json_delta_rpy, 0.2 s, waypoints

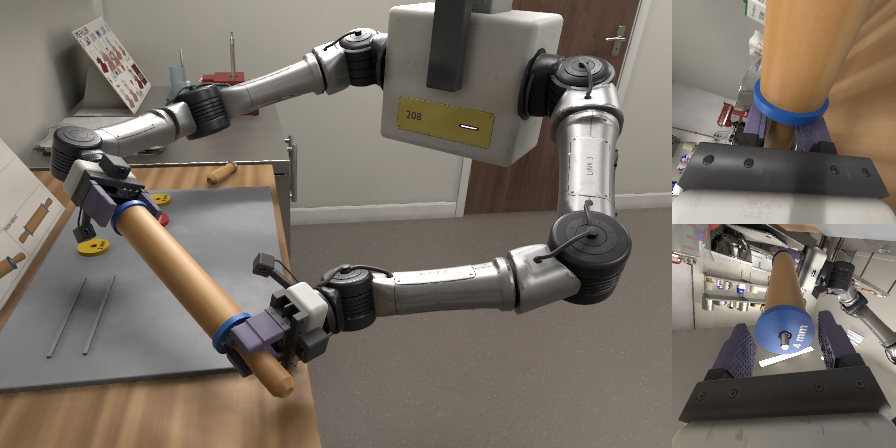R 683 -209 163, 15 95 -26, -89 2 -45, 69. L 731 70 89, 98 -19 2, -3 -24 -97, 31. Base. Camera 1079 440 517, -73 -51 -46, -59 81 3

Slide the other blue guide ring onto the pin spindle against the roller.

{"right": {"position": {"x": 0.5, "y": -0.2, "z": 0.2}, "rotation": {"roll": -0.1, "pitch": 0.0, "yaw": 0.0}, "grip": 0.77}, "left": {"position": {"x": 0.7, "y": 0.3, "z": 1.5}, "rotation": {"roll": -1.1, "pitch": 0.1, "yaw": 0.0}, "grip": 0.23}, "base": {"forward": 0.1, "left": 0.0, "turn_left": 0.0}}
